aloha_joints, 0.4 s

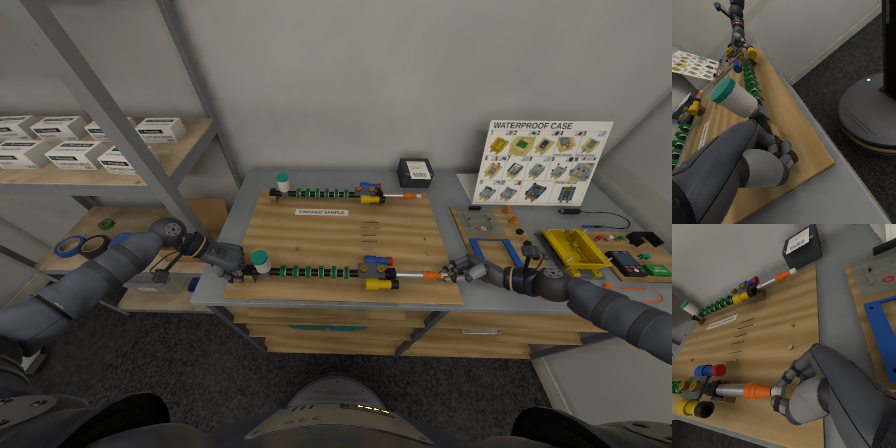R joints 14 75 -49 94 146 -32 -7, 434 -301 50, -14 88 -45, 94 -3 -33, 3, tips 16 33 124, 16 57 125, 6 45 62, -10 43 56, -22 42 51. L joints 23 61 -39 94 99 -69 -78, 428 305 16, 0 0 -100, 0 100 0, 0, tips 35 -65 102, 21 -42 64, 6 -40 64, -10 -37 59, -22 -37 55. Torso joints 783. Base. Head 2 50. Camera 127 2 630, 64 2 -77, 3 -100 0
[0.409, 1.057, -0.681, 1.638, 1.721, -1.208, -1.360, 0.00, 0.035, -0.065, 0.102, 0.021, -0.042, 0.064, 0.006, -0.040, 0.064, -0.010, -0.037, 0.059, -0.022, -0.037, 0.055, 0.241, 1.314, -0.856, 1.647, 2.545, -0.555, -0.130, 0.03, 0.016, 0.033, 0.124, 0.016, 0.057, 0.125, 0.006, 0.045, 0.062, -0.010, 0.043, 0.056, -0.022, 0.042, 0.051, 0.783, 0.000, 0.000, 0.000, 0.028, 0.873]

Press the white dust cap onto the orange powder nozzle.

[0.410, 1.057, -0.682, 1.639, 1.718, -1.207, -1.358, 0.00, 0.035, -0.066, 0.102, 0.021, -0.042, 0.063, 0.006, -0.041, 0.064, -0.010, -0.037, 0.059, -0.021, -0.038, 0.055, 0.242, 1.313, -0.857, 1.649, 2.543, -0.553, -0.128, 0.05, 0.016, 0.031, 0.124, 0.016, 0.058, 0.125, 0.006, 0.045, 0.062, -0.011, 0.043, 0.055, -0.021, 0.041, 0.052, 0.783, 0.000, 0.000, 0.001, 0.030, 0.873]
